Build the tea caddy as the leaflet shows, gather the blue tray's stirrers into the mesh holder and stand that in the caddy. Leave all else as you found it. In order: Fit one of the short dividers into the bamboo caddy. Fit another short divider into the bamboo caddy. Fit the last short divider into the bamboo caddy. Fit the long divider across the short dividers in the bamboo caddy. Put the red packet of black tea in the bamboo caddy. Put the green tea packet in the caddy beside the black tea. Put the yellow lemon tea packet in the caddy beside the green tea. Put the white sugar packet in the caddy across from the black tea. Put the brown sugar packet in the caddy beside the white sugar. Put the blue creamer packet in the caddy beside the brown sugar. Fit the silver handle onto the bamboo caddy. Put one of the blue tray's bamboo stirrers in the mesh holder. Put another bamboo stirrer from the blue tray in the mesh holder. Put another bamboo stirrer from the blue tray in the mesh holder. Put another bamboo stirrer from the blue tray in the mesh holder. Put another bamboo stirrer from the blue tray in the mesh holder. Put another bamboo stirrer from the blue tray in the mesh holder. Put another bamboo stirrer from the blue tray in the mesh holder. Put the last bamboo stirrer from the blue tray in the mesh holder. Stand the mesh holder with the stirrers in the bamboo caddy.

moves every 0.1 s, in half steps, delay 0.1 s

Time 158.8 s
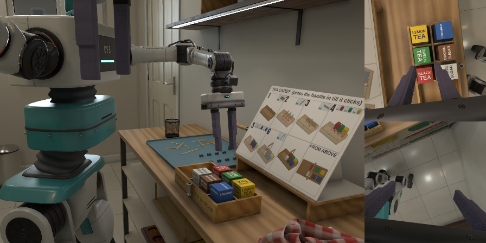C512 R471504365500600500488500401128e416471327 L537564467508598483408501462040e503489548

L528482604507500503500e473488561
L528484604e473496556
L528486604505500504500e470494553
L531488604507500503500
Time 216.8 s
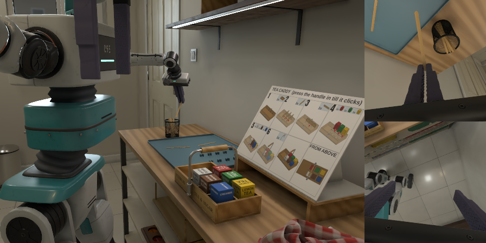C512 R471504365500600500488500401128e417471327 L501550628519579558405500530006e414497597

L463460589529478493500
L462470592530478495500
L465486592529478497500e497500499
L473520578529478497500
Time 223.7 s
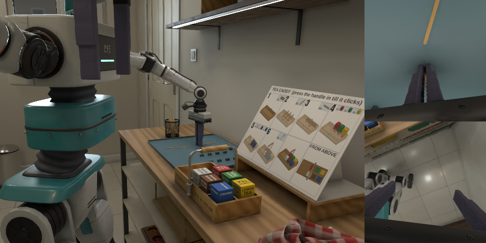C512 R471504365500600500488500401128e416471327 L524603598500600500443500582006e458500594

L499438498498494501500
L497446499494484506500
L497458499492472510500
L499462498491466511500
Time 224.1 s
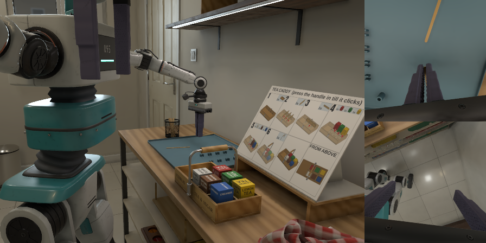C512 R471504365500600500488500401128e416471327 L524591598499600498438501578006e454497595

Re500500500 L497462499491466511500e514490496
L497462502489466509500
L498462501488466508500
L497464502488468508500
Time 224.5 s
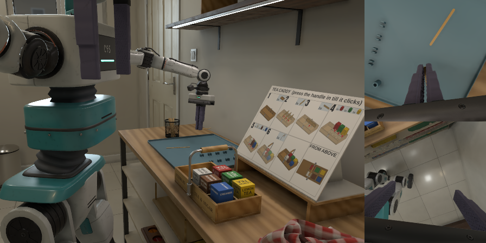C512 R471504365500600500488500401128e416471327 L523582599493599489419500559006e456496594

L499462506488468508500
L498464508487466506500
L497466509486466504500
L496466512486468504500
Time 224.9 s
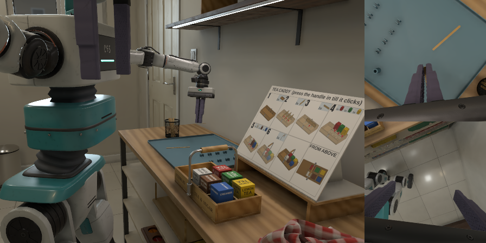C512 R471504365500600500488500401128e416471327 L523574600492597478407500536006e457495594

L496466515486468504500
L496468515487468502500
L495470518487466502500
L494472521487466502500
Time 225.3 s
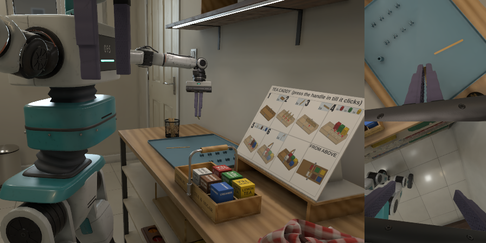C512 R472504365500600500488500401128e416471327 L522566603497594466401501512006e456495594

L494474523486468500500
L492476524484468498500
L493478526486466497500
L492480527486466497500
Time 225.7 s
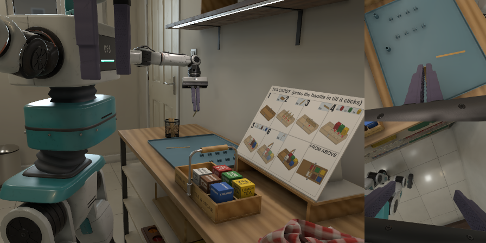C512 R471504365500600500488500401128e416471327 L520560608507589456401500486006e454494595

L490480528486466497500
L491482530488468496500
L491482530488468493500
L491484530488466493500
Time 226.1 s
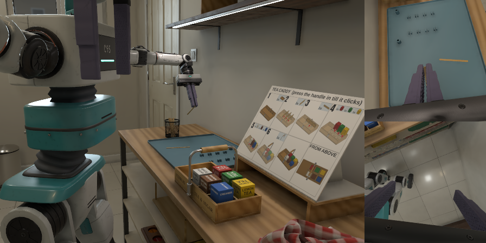C512 R471504365500600500488500401128e416471327 L518555614521584450408500460006e449494597

L487486530488466493500
L487486530487466492500
Re500500500 L488486532489466491500e450508504
L488488532491468489500
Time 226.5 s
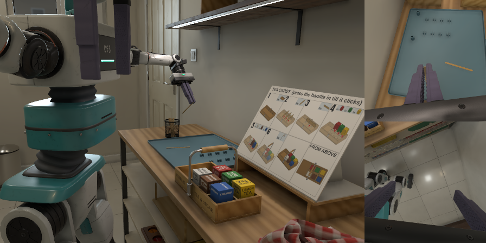C512 R471504365500600500488500401128e416471327 L516552621539578451422500438006e439494598

L488488532491468489500
L483490533491466489500
L483490533492466488500
L482490534492468488500
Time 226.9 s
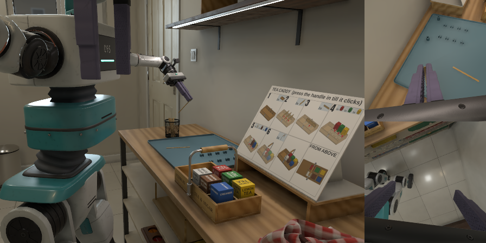C512 R471504365500600500488500401128e416471327 L513549628557570458441500420006e427496599

L482490534492468488500
L482492534494466487500
L480494535496466486500
L477496534496466486500
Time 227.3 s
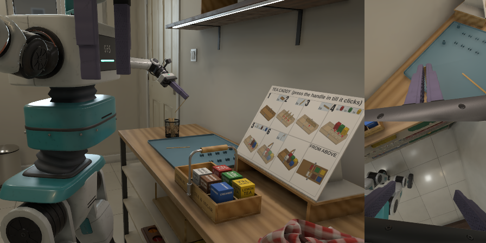C512 R472504365500600500488500401128e416471327 L509547636573562471463500407006e413499597

L478502532496466486500
L481512529497468485500
L484526523498470487500e451538473
L484554513500480493500e471550478
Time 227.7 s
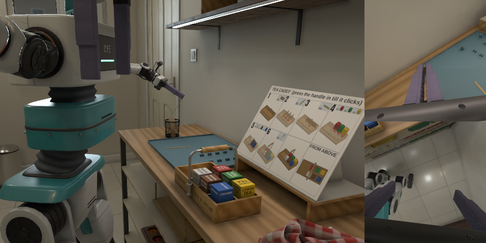C512 R471504365500600500488500401128e416471327 L504548643584553490488500401006e400503592

L484580505501490497500e489552483
L482592502e502550489
L481588500e508546490
L486568500e510534493
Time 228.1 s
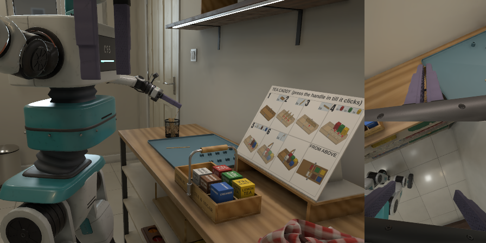C512 R471504365500600500488500401128e417471327 L500564645587549499499500400006e396514588

L491546501e508524494
L496522501e504508499
L497506499
L500500500500500500500
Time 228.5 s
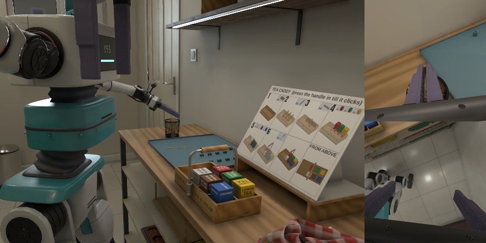C512 R471504365500600500488500401128e416471327 L498575645587550499499500400006e398520586

hold
L500500500500500500514
hold
hold
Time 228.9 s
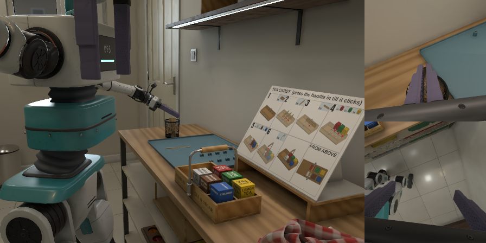C512 R471504365500600500488500401128e416471327 L498575645587550499499500400006e398520587

hold
hold
hold
hold
L500482500500500500516
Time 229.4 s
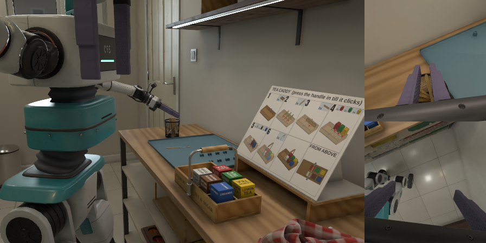C512 R471504365500600500488500401128e417471327 L498575645587550499499500400020e398520587

L507466500501500504500
L534466497501498516500
L567474492500494529500
L584488483499494534500
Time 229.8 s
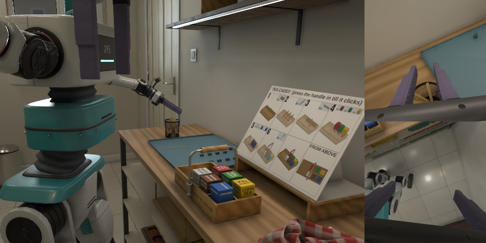C512 R471504365500600500488500401128e417471327 L503569644582557500500500400036e398514589

L587504469500494536500
L581516452498494537500
L570524435498492537500
L545532420498492537500
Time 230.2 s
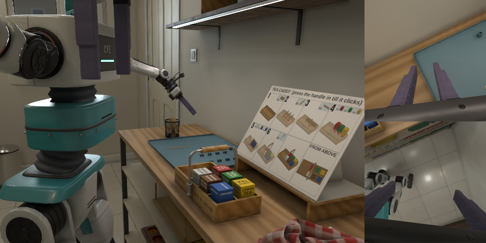C512 R471504365500600500488500401128e417471327 L522570636563578503504500400036e415495597

L521536409497492535500
L497538408497492535500
L480540408495492537500
L466540412495492537500
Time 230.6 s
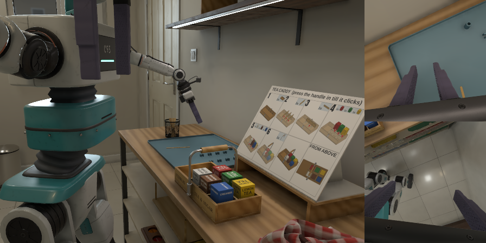C512 R471504365500600500488500401128e417471327 L525578615539592504509500400036e429490599

L455542414495492537500
L448548422495494537500
L448552432494494535500
L462546453493494526500
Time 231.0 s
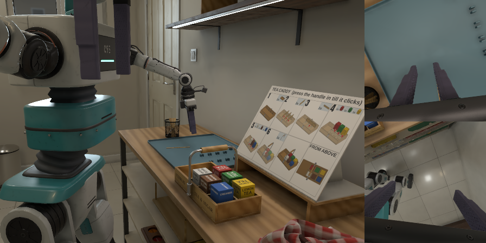C512 R471504365500600500488500401128e417471327 L514590595509600502515501401036e439493598

L478538474495498518500
L491522489497500509500
hold
hold
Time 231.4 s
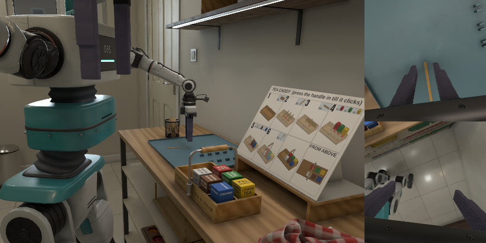C512 R471504365500600500488500401128e417471327 L511595592500600500517500401036e443495598

hold
L500516500500500500484
L500532500
L500538500
L502536499
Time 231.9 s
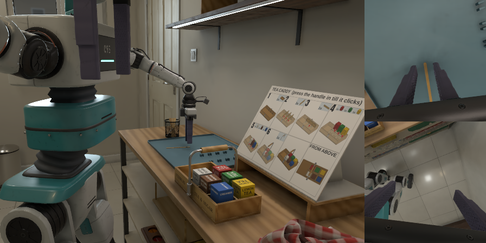C512 R471504365500600500488500401128e416471327 L511599592500600500517500401036e445497597

L500526500502498499500
L501514502
L502504499500500500500
hold
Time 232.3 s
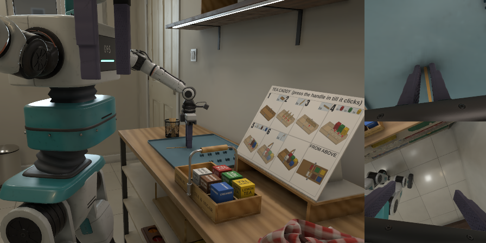C512 R471504365500600500488500401128e417471327 L511604592500600500517500402020e446498597

hold
L500502500500500500480
hold
hold
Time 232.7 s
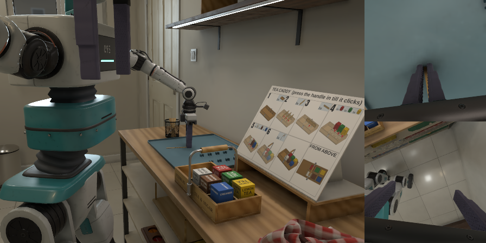C512 R471504365500600500488500401128e416471327 L511604592500600500517500401006e447498597

hold
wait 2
L500484500
L500462500
L501440502501496494500
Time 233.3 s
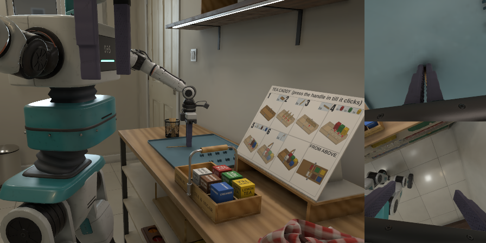C512 R472504365500600500488500401128e416471327 L511602592500600500517500401006e446498597

L501424502502490489500
L502412503504482485500
L504404507506476479500e434478505
L499400510506474477500
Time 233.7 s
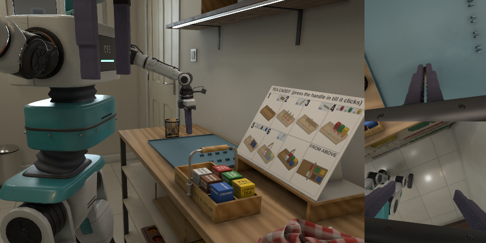C512 R472504365500600500488500401128e417471327 L512581593512599505530501405006e432491599

L497400514506474477500
L494402523509476477500
L491404530512474478500
L487408538512474478500
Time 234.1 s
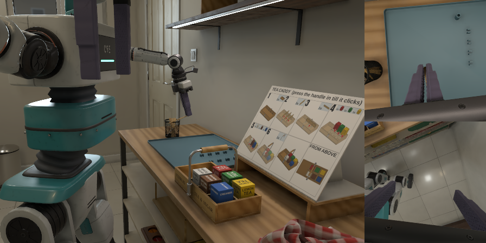C512 R471504365500600500488500401128e417471327 L510561597526595514546500411006e421487598

L483412547513474480500
L479418559515474478500e447498485
L477426570516474480500
L474438580517474482500
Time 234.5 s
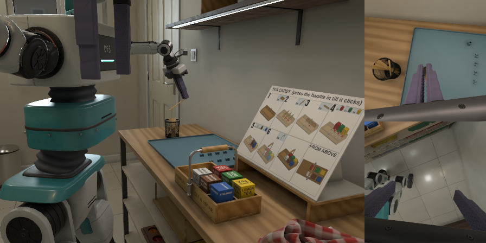C512 R471504365500600500488500401128e416471327 L506542608537588530563500422006e408485595

L473452590519474482500
L473464597519474482500
L474478601519474482500e472504487
L475496603521474484500e480508492
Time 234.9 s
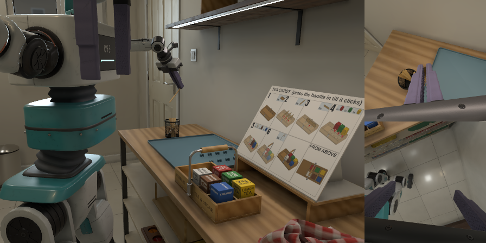C512 R471504365500600500488500401128e416471327 L500532629541577549577500437006e399484591

L476512602522474486500e491508497
L478530594523474487500e502516503
L482550581524474489500
L487570564524472489500
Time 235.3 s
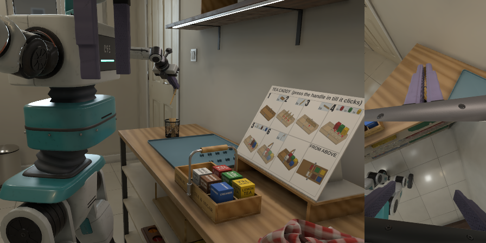C512 R471504365500600500488500401128e416471327 L495536651536563569589500453006e396487590

L492586542522474490500
L496594512517484493500
L494600492508494497500
L493598483502498499500
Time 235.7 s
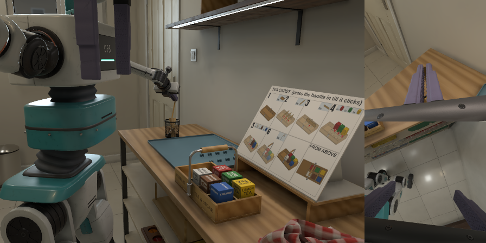C512 R472504365500600500488500401128e416471327 L493556658528550582595500468006e404492594

Re500502500 L492590481e533518510
L496568483e528518506
L498544489
L497522495
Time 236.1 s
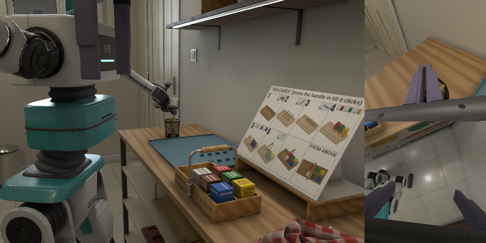C512 R471504365500600500488500401128e417471327 L492573654528549583595500468006e411496596

L499508498
L500502500
hold
L500500500500500500514
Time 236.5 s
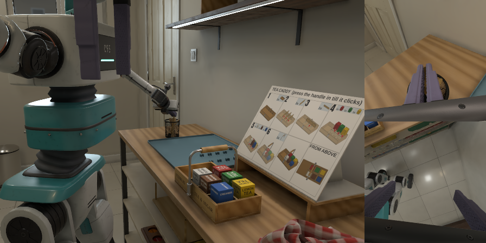C512 R471504365500600500488500401128e417471327 L492575654528550582595500468006e413496597

hold
hold
hold
hold
